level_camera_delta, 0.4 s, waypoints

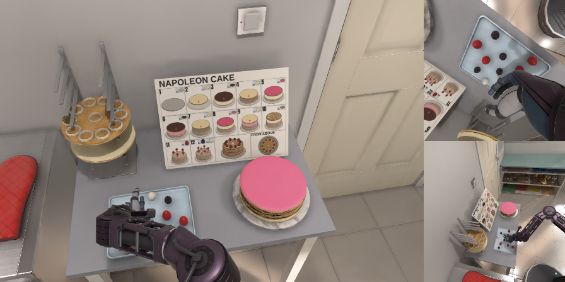R -207 787 479, -1 17 98, 0 98 -17, 19, tips 12 24 104, 20 55 105, 5 55 106, -9 34 55, -18 32 50. Base. Camera 1721, -1 76 65, 100 1 0

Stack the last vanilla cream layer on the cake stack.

R406499532501483500500t500501500i500500500m499500500r500500499l500500500 B500501500
